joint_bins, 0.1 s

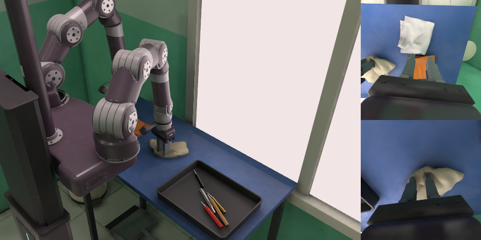R joints -25 51 37 80 0 12 31, 401 -29 26, 0 0 -100, 10 100 0, 26. L joints 1 40 16 116 -2 17 -9, 348 196 131, -17 0 -99, 16 99 -2, 30. Torso joints 811. Base. Camera -444 -913 1041, 60 56 -58, 69 -72 1

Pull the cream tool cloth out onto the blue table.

128 125 129 131 128 128 128 70 128 128 128 128 128 128 128 81 128 128 128 128
